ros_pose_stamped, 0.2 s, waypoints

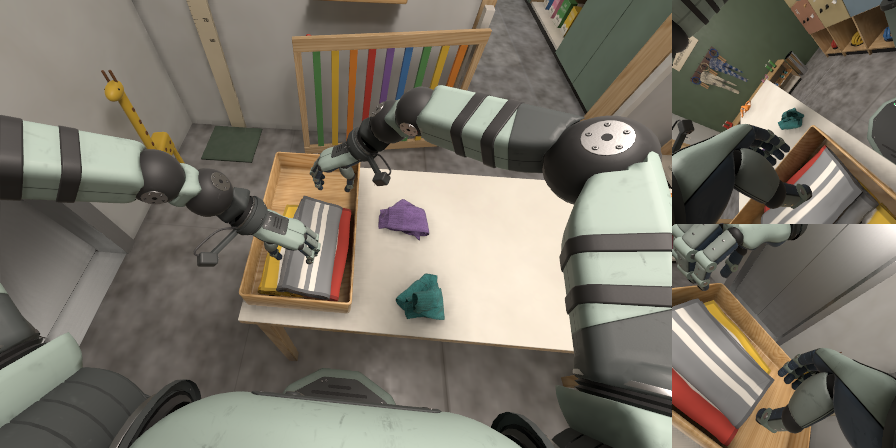R 542 51 168, 0 0 -100, 7 100 0, 46, tips 13 10 105, 17 68 105, 3 68 105, -11 69 102. L 365 111 167, 1 -7 -100, 1 100 -7, 46, tips 12 -10 105, 18 -69 105, 3 -68 105, -11 -69 102. Base. Head 5 58. Camera 124 12 686, 53 4 -85, 9 -100 0
right_pose: {position: {x: 0.5419, y: 0.0513, z: 0.1678}, orientation: {x: -0.037, y: -0.999, z: -0.002, w: 0.000}}
right_gripper: {position: 0.0461}
right_thumb: {thumb_x: 0.0127, thumb_y: 0.0096, thumb_z: 0.1045}
right_index: {index_x: 0.0175, index_y: 0.0683, index_z: 0.1054}
right_middle: {middle_x: 0.0030, middle_y: 0.0682, middle_z: 0.1051}
right_ring: {ring_x: -0.0107, ring_y: 0.0689, ring_z: 0.1020}
left_pose: {position: {x: 0.3652, y: 0.1111, z: 0.1674}, orientation: {x: 0.005, y: 0.999, z: -0.035, w: 0.004}}
left_gripper: {position: 0.0462}
left_thumb: {thumb_x: 0.0124, thumb_y: -0.0097, thumb_z: 0.1047}
left_index: {index_x: 0.0177, index_y: -0.0686, index_z: 0.1052}
left_middle: {middle_x: 0.0034, middle_y: -0.0685, middle_z: 0.1051}
left_ring: {ring_x: -0.0106, ring_y: -0.0690, ring_z: 0.1018}
base: {forward: 0.0000, left: 0.0000, turn_left: 0.000}
head: {pan: 0.087, tilt: 1.011}

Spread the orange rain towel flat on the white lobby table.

right_pose: {position: {x: 0.5417, y: 0.0499, z: 0.1680}, orientation: {x: -0.036, y: -0.999, z: -0.003, w: 0.000}}
right_gripper: {position: 0.0464}
right_thumb: {thumb_x: 0.0128, thumb_y: 0.0097, thumb_z: 0.1046}
right_index: {index_x: 0.0174, index_y: 0.0681, index_z: 0.1054}
right_middle: {middle_x: 0.0030, middle_y: 0.0683, middle_z: 0.1051}
right_ring: {ring_x: -0.0107, ring_y: 0.0691, ring_z: 0.1020}
left_pose: {position: {x: 0.3649, y: 0.1096, z: 0.1676}, orientation: {x: 0.005, y: 0.999, z: -0.034, w: 0.004}}
left_thumb: {thumb_x: 0.0125, thumb_y: -0.0095, thumb_z: 0.1050}
left_index: {index_x: 0.0177, index_y: -0.0684, index_z: 0.1051}
left_middle: {middle_x: 0.0029, middle_y: -0.0689, middle_z: 0.1051}
base: {forward: 0.0000, left: -0.0322, turn_left: 0.000}
head: {pan: 0.086, tilt: 1.010}
